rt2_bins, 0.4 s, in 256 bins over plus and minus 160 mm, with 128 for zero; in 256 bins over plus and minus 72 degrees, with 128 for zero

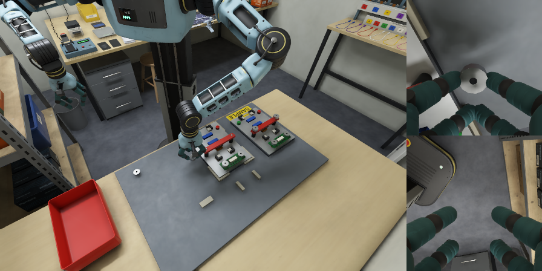R 324 -257 192, -7 -5 -100, 61 -79 0, 31, tips 19 -23 131, 19 24 131, -19 24 131, -19 -23 131. L 364 247 76, -7 -4 -100, 49 -87 0, 18, tips 18 16 130, 19 -18 131, -19 -4 131, -19 6 130. Base. Camera 810 428 716, -64 -19 -75, -27 96 -1

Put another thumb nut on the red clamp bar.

0 127 128 128 128 128 128 184 128 128 128 128 128 128 128 128 128 128 128 128 100 148 133 128 128 155 247 128 128 128 128 128 128 128 128 128 128 128 128 128 128 128
